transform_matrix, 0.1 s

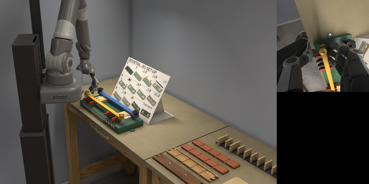R 174 323 112, 0 0 -100, 97 24 0, 39, tips 0 -32 175, 30 30 178, 0 30 178, -30 30 178. Base. Camera 267 -1865 1053, 9 91 -40, 99 -10 0
matrix: -0.244 0.970 0.004 0.174 0.970 0.244 0.003 0.323 0.002 0.005 -1.000 0.112; gripper: 0.039; thumb: 0.000 -0.032 0.175; index: 0.030 0.030 0.178; middle: 0.000 0.030 0.178; ring: -0.030 0.030 0.178
base: 0.000 0.000 0.000

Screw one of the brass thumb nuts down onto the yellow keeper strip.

matrix: -0.638 0.770 0.003 0.174 0.770 0.638 -0.004 0.323 -0.005 0.000 -1.000 0.111
